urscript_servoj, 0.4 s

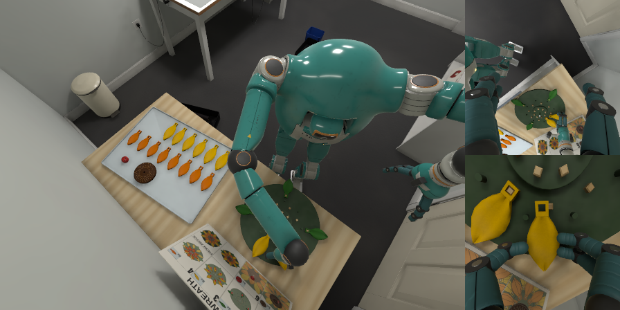R joints 98 29 -81 58 -92 77 121, 600 -57 805, 2 0 -100, -32 95 0, 40, tips 0 -29 129, 12 28 130, -12 28 130. L joints 120 86 -75 128 -64 93 90, 359 223 1059, 0 1 -100, 93 36 0, 126, tips 0 75 145, 12 -74 147, -12 -74 147. Torso joints 439. Base. Camera 640 -198 1711, -40 -14 -90, -24 97 -5
servoj([1.7042, 0.5118, -1.4072, 1.0115, -1.6112, 1.3521, 2.1088]) # right
rq_move(174) # right
set_thumb([0.000, -0.029, 0.129]) # right
set_index([0.012, 0.028, 0.130]) # right
set_middle([-0.012, 0.028, 0.130]) # right
servoj([2.0871, 1.5028, -1.3071, 2.2277, -1.1120, 1.6236, 1.5760]) # left
rq_move(0) # left
set_thumb([0.000, 0.075, 0.145]) # left
set_index([0.012, -0.074, 0.147]) # left
set_middle([-0.012, -0.074, 0.147]) # left
set_torso([0.439])
set_base([0.000, 0.000, 0.0000])

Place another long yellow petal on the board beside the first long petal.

servoj([1.6968, 0.5075, -1.4119, 1.0433, -1.6338, 1.3205, 2.1391]) # right
rq_move(205) # right
set_thumb([0.000, -0.025, 0.128]) # right
set_index([0.012, 0.025, 0.130]) # right
set_middle([-0.012, 0.026, 0.130]) # right
